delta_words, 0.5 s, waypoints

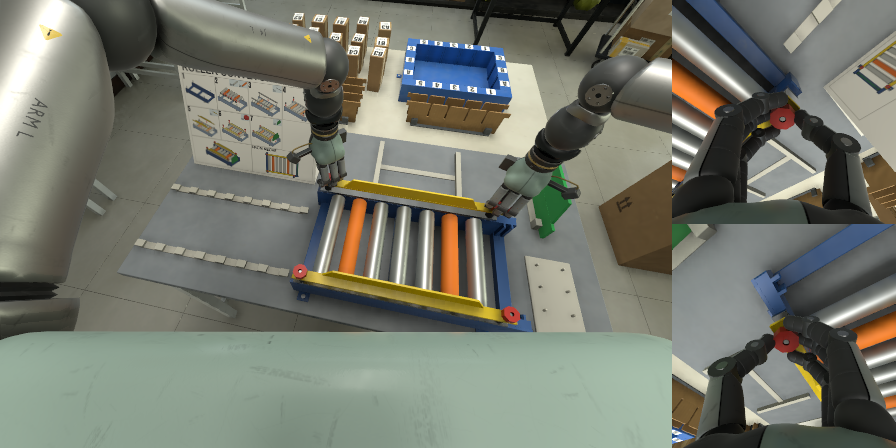R 410 547 370, 0 100 -1, -59 -1 -81, 24, tips 0 -19 144, 23 9 143, 0 22 147, -23 10 143. L -26 547 460, -1 100 0, -50 0 87, 24, tips 0 20 144, 23 -5 143, 0 -21 147, -23 -10 145. Base. Head 0 60. Camera 678, 0 87 50, 100 0 0

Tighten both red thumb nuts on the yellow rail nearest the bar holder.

R left 2 near 2 cw 64 close 15t500520491i500499499m500481494r500500499 L right 3 near 1 cw 62 tipright 1 close 14t500479491i500500500m500518494r500505498 B500500500 E503500
